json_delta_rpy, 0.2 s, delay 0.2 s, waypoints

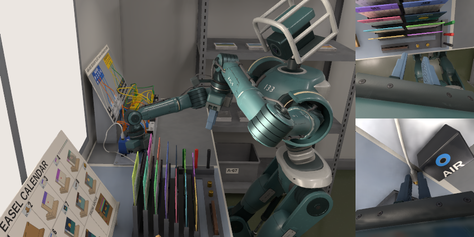R 572 -57 19, -22 18 -96, -62 -79 -1, 14. L 331 166 318, 17 -6 -98, -34 -94 0, 32. Base. Camera 472 1217 807, -3 -91 -41, -100 2 2

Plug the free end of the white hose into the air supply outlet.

{"right": {"position": {"x": 2.1, "y": 4.0, "z": -2.0}, "rotation": {"roll": 0.5, "pitch": 0.0, "yaw": 0.1}, "grip": 0.20}, "left": {"position": {"x": 0.8, "y": 0.2, "z": -0.5}, "rotation": {"roll": 0.2, "pitch": -0.2, "yaw": 0.3}}, "base": {"forward": -0.1, "left": -0.1, "turn_left": -0.1}}
